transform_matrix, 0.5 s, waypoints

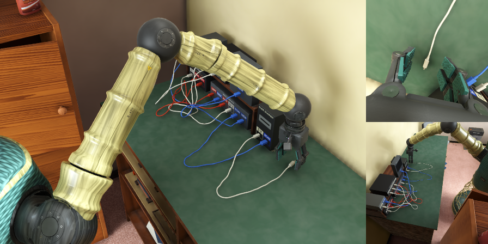R 683 -685 874, 10 -4 -99, 38 93 0, 62. Base. Camera -404 -744 1862, 72 30 -62, 36 -93 -3
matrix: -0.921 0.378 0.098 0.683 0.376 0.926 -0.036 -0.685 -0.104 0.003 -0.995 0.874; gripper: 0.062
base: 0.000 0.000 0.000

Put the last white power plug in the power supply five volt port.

matrix: -0.911 0.407 0.061 0.685 0.406 0.913 -0.018 -0.682 -0.064 0.008 -0.998 0.839; gripper: 0.021
base: 0.000 0.000 -0.001
